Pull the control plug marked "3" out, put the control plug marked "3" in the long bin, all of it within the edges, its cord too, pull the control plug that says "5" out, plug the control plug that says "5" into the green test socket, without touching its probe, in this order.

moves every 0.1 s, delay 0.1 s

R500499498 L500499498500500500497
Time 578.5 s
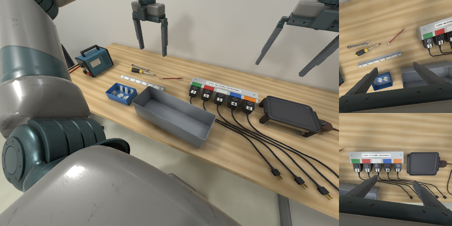C553 R597559349500600500584500445128e624503268 L477567400500600500584500445128e402512361

L503500496501500500500
L508502493502499499491
L518506487505498497500
L528510480508497496489
L536514473510497495500
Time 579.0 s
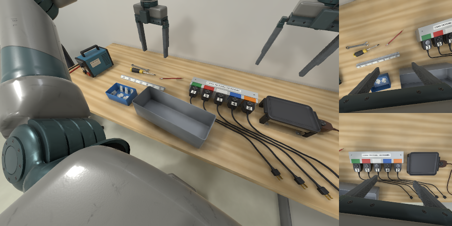C553 R597559349500600500584500445128e624503268 L483569396502600505585501447105e403512361

L543516469511497494488e512495504
L546518467512496493500e516492505
L548518465513496492489e522490506
L548519465513496492500e529490508
L548518465512496492488e537489510
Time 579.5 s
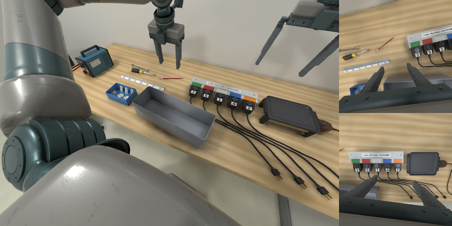C553 R597559349500600500584500445128e624503268 L500577384510597523588502452082e407510363

L548520467512496492500e545489511
L548523469512496493494
L545531476511497494500
L541538487509497494500
L533542498507498495500
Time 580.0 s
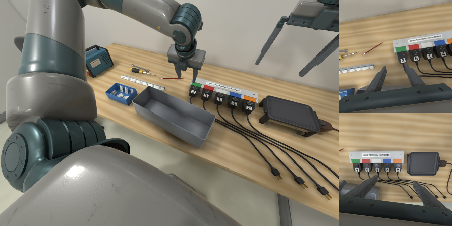C552 R597559349500600500584500445128e623503269 L522590371518589542591501458064e433506369

L523541507e533524514
L514533510e520521510
L507523510501500499500
L503513506
hold
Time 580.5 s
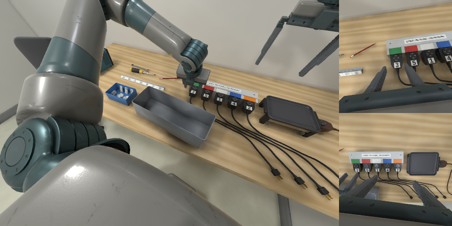C553 R597559349500600500584500445128e623503268 L529603374520587546591500459064e442513372

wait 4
L500498498
hold
hold
hold
L503505502
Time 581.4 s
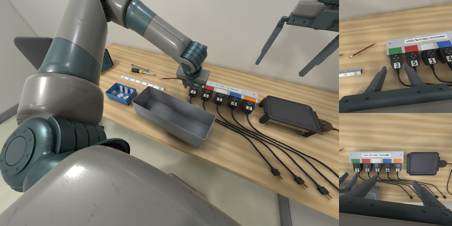C552 R597559349500600500584500445128e623503268 L529604375520587546591500459064e443514373

L506511505500501500500
L510520509
L512525512500502500500
L510527513
L508525513
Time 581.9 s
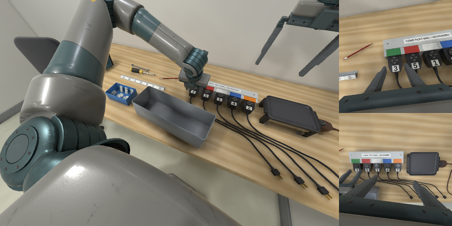C553 R597559349500600500584500445128e623503268 L534612379521587545591500458064e446520375

L505521511e507514504
L504516508
L502509504
hold
L500500499
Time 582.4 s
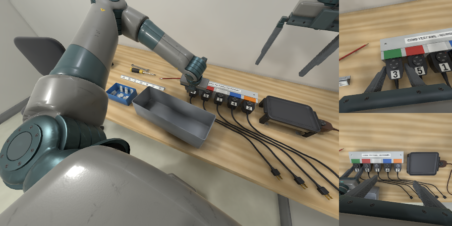C553 R597559349500600500584500445128e623503268 L535619383521587545591500457064e448525376

hold
L500499499500500500460
L500499499500500500460
L500499499500500500460
L501499499500500500490
L501499499500500500490
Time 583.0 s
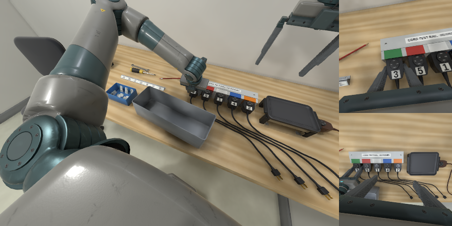C553 R597559349500600500584500445128e623503268 L535620383521587545591500458055e448525376

L501499499500500500490
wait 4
L498499493
L496499486
L492499479
L489499471
R499497496 L487499466
L486498465
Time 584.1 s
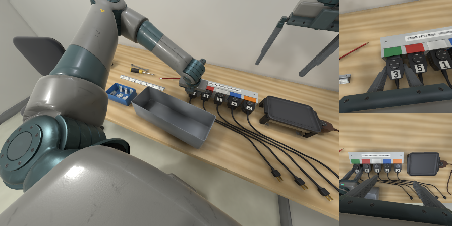C553 R597559348500600499584500445128e623503267 L533620379521586547591500458055e447525375

L484498461e502499500
L483495461e503495499
L489480473
R501501500 L494463485
L498445494500500500500
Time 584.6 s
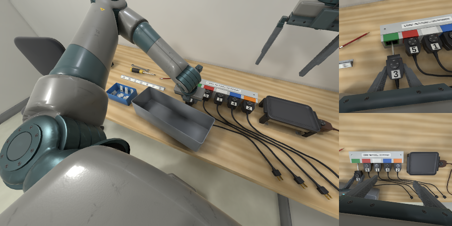C552 R597559349500600500584500445128e623503269 L527616365521586545591500457055e448521375

L498437496e482458485
L498433494501502499500e481456481
L497432492502502499500
L496432491502503499500
L496433491502503499500
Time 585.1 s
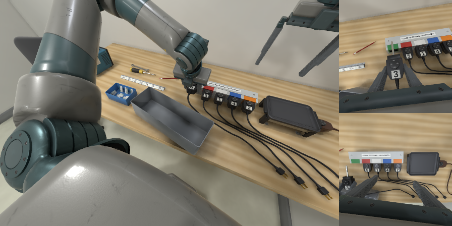C552 R597559349500600500584500445128e623503268 L526588363523586546590500456054e438502367

L496433491503503499500e479468479
L496433491503502499500e481468478
L497432491503502499500e482470477
L497432491502502499500e483474478
L497433492502502499500e484477479
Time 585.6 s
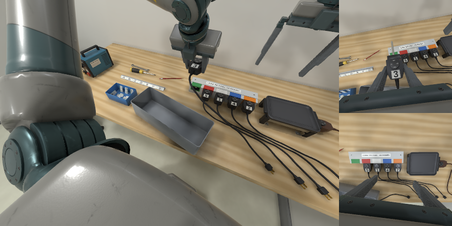C552 R597559349500600500584500445128e623504268 L524559359526584548588500452054e428488357

L498433493502502499500e487479480
L499433494502501499500e490480481
L499433494502501499500e493481481
L500432494502501499500e496481482
L500432495502501499500e499481482
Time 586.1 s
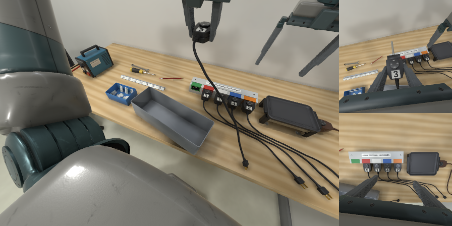C552 R597559349500600500584500445128e623503268 L523529357528582550587500450054e424478348

L501432495502501499500e503481482
L501433497502500499500e506481483
L502433498502500499500e509481483
L503432498502500499500e512480482
L502432499502500499500e515481482
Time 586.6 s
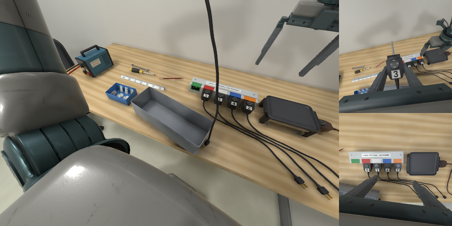C552 R597559349500600500584500445128e623504269 L524499356530581551586500449054e426469340

L500433500e516482482
L494439505502499499500e511485484
L486446510e505490488
L478460515502499499500e496497494
L473474518e489503500
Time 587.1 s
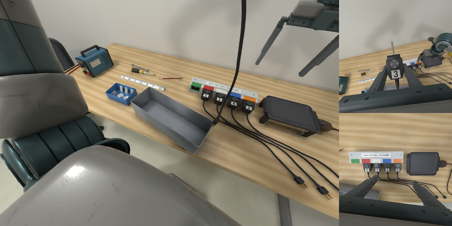C552 R597559349500600500584500445128e623504269 L522474358530580552586500450054e429464334

L470487520e482508505
L468496520e479511508
L468502520e477514509
L468506519
L469508519
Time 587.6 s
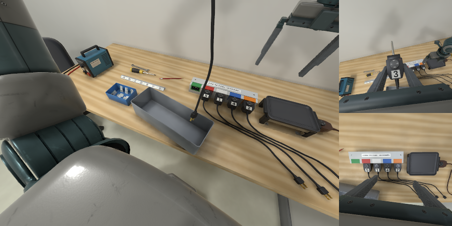C552 R597559349500600500584500445128e624504269 L510469367531579553587500450054e422467335

L470509517
L475507514
L482505510
L490502505
hold
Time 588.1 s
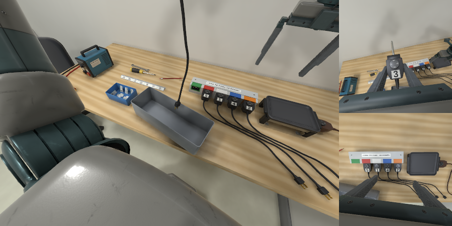C553 R597559349500600500584500445128e624504268 L498472375531579553587500450054e412474338

hold
hold
hold
hold
L501498497
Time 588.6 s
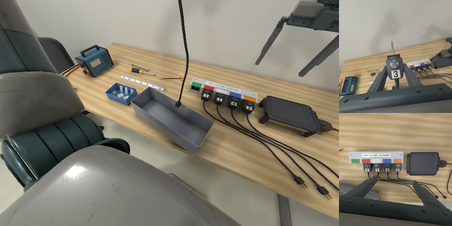C552 R597559349500600500584500445128e624504269 L497473376530579553587500450054e411474339

hold
hold
hold
L500499497
hold
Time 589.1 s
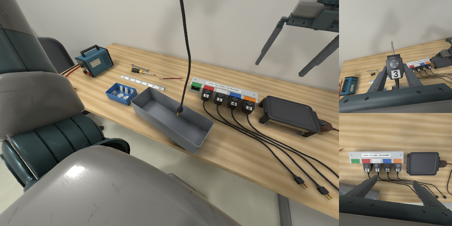C552 R597559349500600500584500445128e624504269 L497473376530579553587500450054e412474339

hold
hold
hold
hold
hold
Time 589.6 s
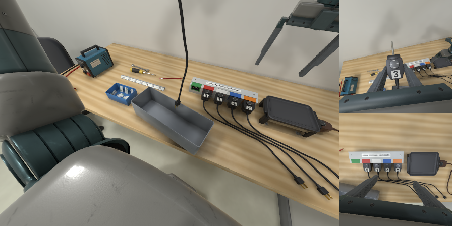C552 R597559349500600500584500445128e624504269 L497473375530579553587500450054e412474339

hold
hold
hold
hold
hold
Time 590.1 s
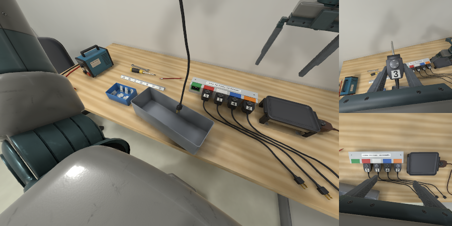C552 R597559349500600500584500445128e624504269 L497473375530579553587500450054e412474339

hold
hold
hold
hold
hold
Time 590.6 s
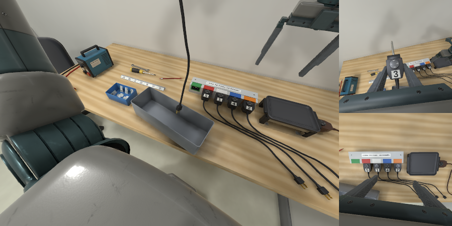C552 R597559349500600500584500445128e624504269 L497473375530579553587500450054e412474339

hold
hold
hold
hold
hold
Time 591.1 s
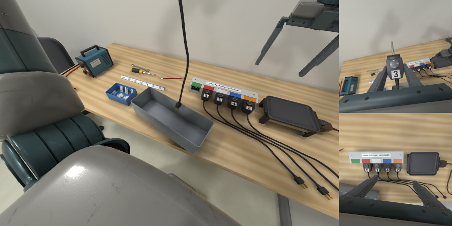C552 R597559349500600500584500445128e624504269 L497473375530579553587500450054e412474339

hold
hold
hold
hold
hold
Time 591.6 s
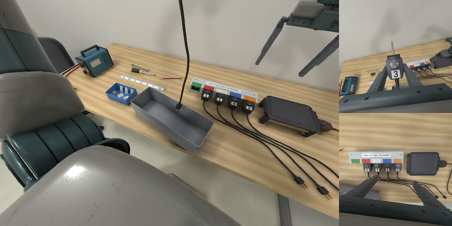C552 R597559349500600500584500445128e624504269 L497473375530579553587500450054e412474339

L496503502501501502500
L491509507503502505500
L483519515506504509500e488512506
L476527521508505513500e484516507
L470534526509505516500e480521509
L467537528509506518500e480524511
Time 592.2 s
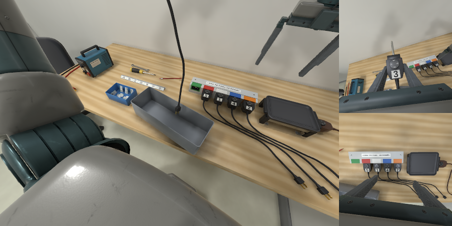C552 R597559349500600500584500445128e624504269 L490480382524578558583515447054e406480341

L467541527509506518500e479526511
L470545521507506518500e479527511
L479550505502505514500e483525510
L490554487496504509500e488521509
L501555471490502504500e493516507
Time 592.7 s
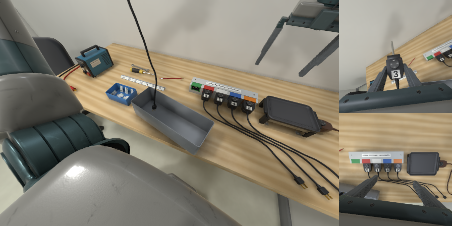C553 R597559349500600500584500445128e624504268 L478499391510575565572539443054e398489345

L508554461486500500500e498512507
L512553457484499499500e501510508
L514552456484498498500e503508508
L517552458486496498500e508505509
L520552461488494499500e515500511
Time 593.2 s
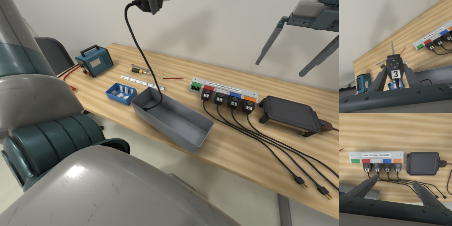C552 R597559349500600500584500445128e624504268 L482526375509587548572528436054e396495348

L525551466491490500500e527493513
L529550470494487501500e538487514
L532549474497484501500e550483514
L531548476500482502500e558481513
L524545477501480502500e559483511
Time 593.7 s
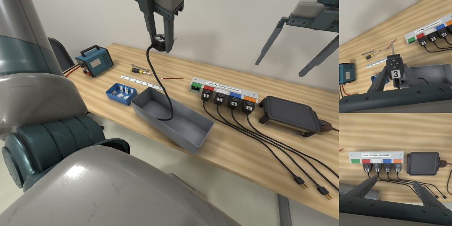C552 R598559349500600500584500445128e624504268 L492547363501591541581523446054e408491352

L516542478502479502500e557487509
L507538480502478502500e550491507
L500535481502478502500e545494506
L495532481503478502500e540496505
L492530481503478501500e538498504
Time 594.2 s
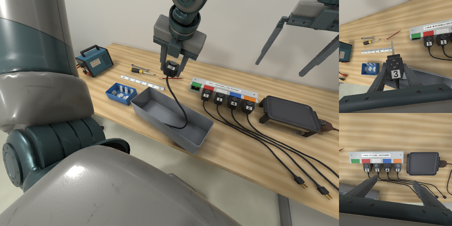C552 R597559349500600500584500445128e623503268 L498566354484590541593528475054e432484356

L490529482503478502500e536500504
L489529482503478502500e536502504
L489529482503478502500
L489529481504478502500
L489529481504478502500
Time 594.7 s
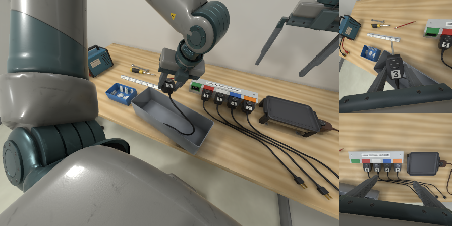C552 R597559349500600500584500445128e623504269 L494580346468587537595531509054e448484357

L489529481504478502500
L490530481503478502500e532513506
L490532482503478501500e529515506
L492534485503479499500
L493537489503480497500
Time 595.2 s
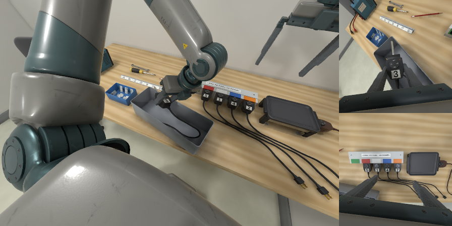C552 R597559349500600500584500445128e623504268 L489595338453584527583532545054e465490360

L495539494503482494500
L497540498503484492500e495541524
L499540501503486491500e490543525
L499539501503487491500e486546524
L500532501503490492500e487540519
